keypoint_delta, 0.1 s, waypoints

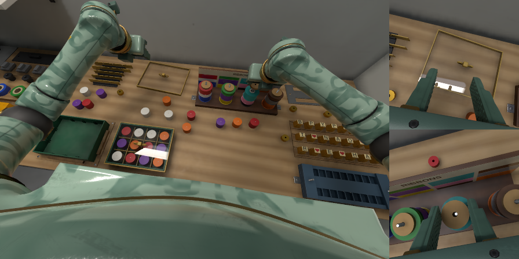R 228 436 403, 6 87 49, 99 1 -14, 37. L -199 387 485, 9 82 57, 99 -1 -14, 47. Base. Camera 568, 0 90 43, 100 0 0

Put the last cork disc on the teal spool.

R500504501506499498494499500 L500500500 B500501499
